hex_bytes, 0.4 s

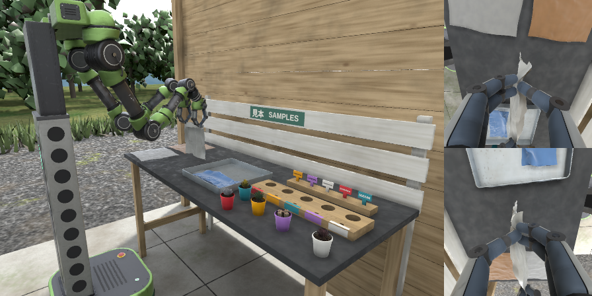R -128 279 1623, 3 100 2, -80 4 -59, 0, tips 0 -3 140, 12 5 144, -12 5 144. L -229 280 1757, 2 100 3, 80 -4 60, 0, tips 0 7 142, 12 -9 144, -12 -8 144. Base. Camera 1320, 0 25 97, 100 1 0

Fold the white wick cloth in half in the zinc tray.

80261B7F583B7F87FFFFF8008008008008008008008008007FD9EE7F57C07F37FFFFF800800800800800800800800800800800800
